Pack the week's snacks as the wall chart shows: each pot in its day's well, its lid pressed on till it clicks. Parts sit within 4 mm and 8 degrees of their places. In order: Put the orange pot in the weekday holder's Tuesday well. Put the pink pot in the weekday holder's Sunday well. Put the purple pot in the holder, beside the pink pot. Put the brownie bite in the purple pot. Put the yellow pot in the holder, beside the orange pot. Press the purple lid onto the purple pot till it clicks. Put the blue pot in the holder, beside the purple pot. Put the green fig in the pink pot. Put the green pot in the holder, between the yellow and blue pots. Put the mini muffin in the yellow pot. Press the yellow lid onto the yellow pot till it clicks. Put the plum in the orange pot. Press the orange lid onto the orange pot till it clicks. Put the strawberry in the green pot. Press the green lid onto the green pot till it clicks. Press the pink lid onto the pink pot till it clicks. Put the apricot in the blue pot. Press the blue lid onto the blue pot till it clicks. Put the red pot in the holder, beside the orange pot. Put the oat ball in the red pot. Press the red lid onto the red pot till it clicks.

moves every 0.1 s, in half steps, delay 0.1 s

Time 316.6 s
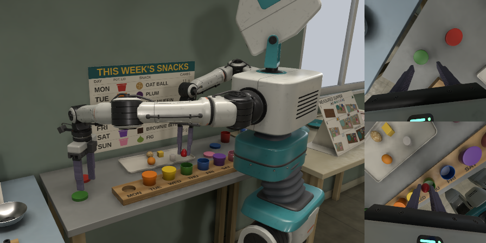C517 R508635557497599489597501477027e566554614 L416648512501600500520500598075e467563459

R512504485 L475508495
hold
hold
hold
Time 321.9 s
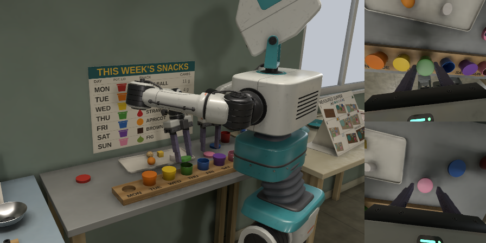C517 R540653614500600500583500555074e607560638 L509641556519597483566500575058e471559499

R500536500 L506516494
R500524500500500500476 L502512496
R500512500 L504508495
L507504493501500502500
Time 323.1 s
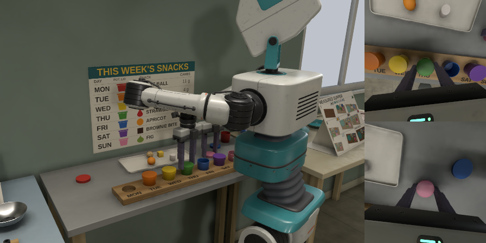C517 R540660614499600500583500555058e605563637 L511647554500600500566500575058e470558495

L500506500
L500500500
hold
L500500500
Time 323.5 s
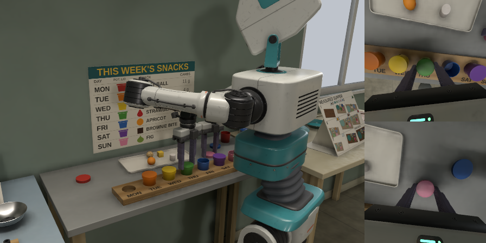C517 R540660614499600500583500555058e605562637 L511647554500600500566500575058e470557495

hold
hold
L500500500500500500517
hold
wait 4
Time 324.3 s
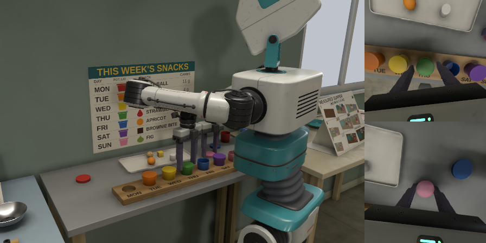C517 R540660614499600500583500555058e605562637 L511647554500600500566500575075e470557495

R500496500 L498494501
R500488500 L497482502
R502474499 L486472512500500500476
R503460498 L468464524
R509446492496498498500 L447466540
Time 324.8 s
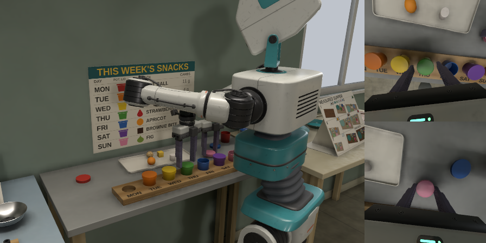C517 R540657614499600500583500555058e606561637 L509644555500600500566500575075e470556495

R518434481491492494500 L431476551
R529434471489486491500 L424486559
R543446459487482487500 L422488560
R553462450484480487500 L422494560
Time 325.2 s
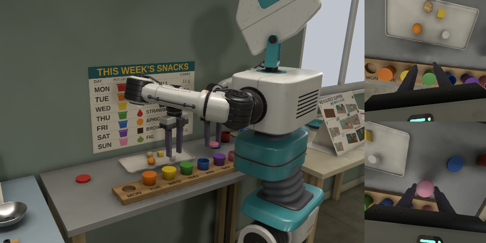C517 R544643610503600495580501560058e610555638 L495638566501600500566500575051e470555497

R559478444484480487500 L422508560
R555492446486482486500 L429526555
R549502455489486488500 L441540545
R535506467492490491500 L456540535
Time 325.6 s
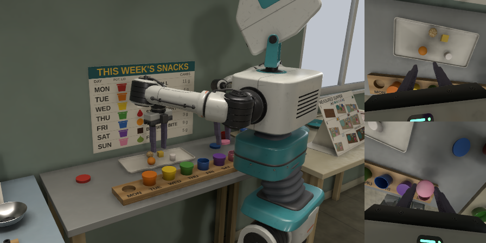C517 R556638599514598486570500571058e614554638 L478639578501600499566500575051e473559505

R523506477494494494500 L471528522
R513504487 L485516510
L493508504
hold
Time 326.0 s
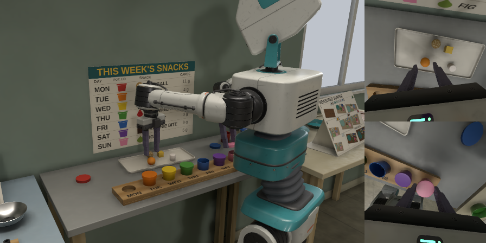C517 R562639594519597483566500575058e614556639 L471646583501600500566500575051e476563510

hold
hold
R507508496 L500508500
R510514491 L500518500
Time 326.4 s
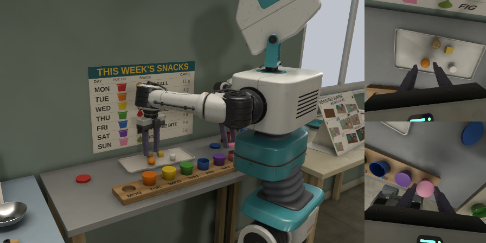C517 R562639594519597483567500575058e614556639 L471646584500600500566500575051e476563510

R512518489 L500534500
R510518491e503502501 L500544500
R506516494e497500499 L501538502e504514507
R503512498 L500524500501500502480
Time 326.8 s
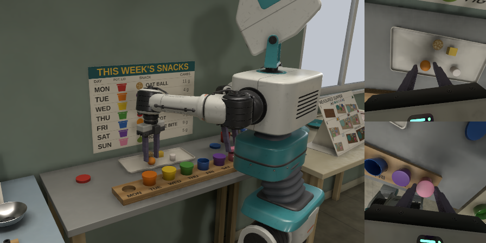C517 R565643591519597483567500575058e615557639 L471654584500600500566500575051e477567511

R505506497 L500510500
R507504493501500502500
R504504495509500510500
R502506499518500519500
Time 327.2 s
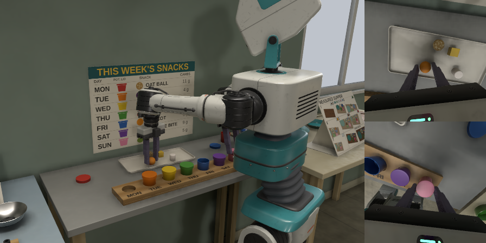C517 R566644591517597484566500575058e615557639 L471656584500600500566500575035e477568511

R500508500523500523500
R500508500520500523500
R498512501512500514500
R498516501503500505500
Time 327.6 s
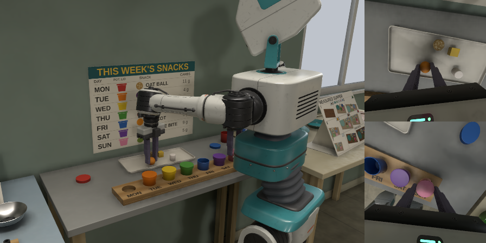C517 R566646591501600499567500575058e619557639 L471656584500600500566500575034e477568511

R500512500
R500510500
R500506500
R500500500
R500498500
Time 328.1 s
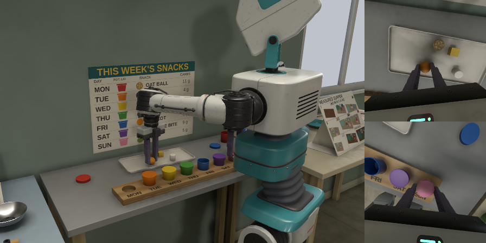C517 R566647591500600500566500575058e619558639 L471656583500600500566500575034e477568511

hold
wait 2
R500500500502500499517
hold
hold
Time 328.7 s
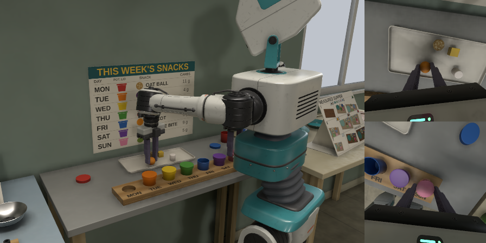C517 R566647591500600500566500575058e619558639 L471656584500600500566500575034e477568511

hold
hold
hold
R500498500 L500498500
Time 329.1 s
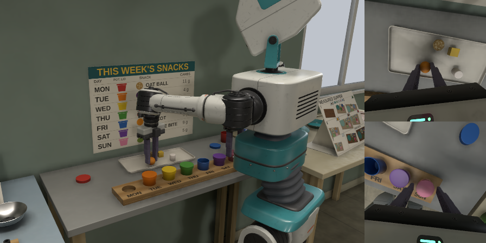C517 R566647591500600500566500575075e618558639 L471656584500600500566500575034e477568511

R498490501 L500488500
R499480506 L504474499
R495468521 L518454495
R488460539 L534438489
